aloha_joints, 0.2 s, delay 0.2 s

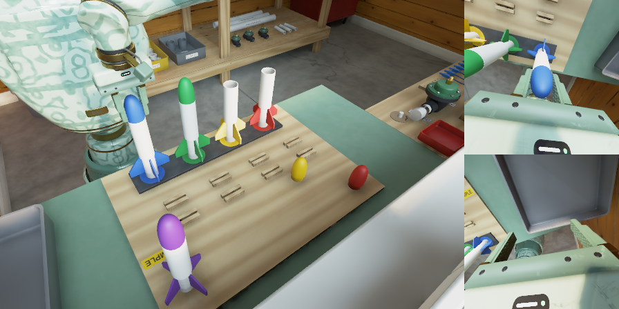R joints 114 51 -101 106 -114 107 -161, 478 -254 249, 0 0 -100, 0 -100 0, 110. L joints 117 30 -102 126 131 -94 129, 359 90 236, -1 0 -100, 15 -99 0, 38. Torso joints 308. Base. Camera 909 68 620, -63 30 -71, 43 90 1
[2.045, 0.530, -1.779, 2.191, 2.284, -1.648, 2.254, 0.35, 1.993, 0.896, -1.771, 1.846, -1.997, 1.873, -2.809, 1.00, 0.308, 0.000, 0.000, 0.000]

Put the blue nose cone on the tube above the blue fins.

[2.039, 0.528, -1.784, 2.193, 2.269, -1.644, 2.258, 0.52, 1.993, 0.895, -1.772, 1.844, -1.997, 1.873, -2.811, 1.00, 0.308, 0.000, 0.000, 0.000]
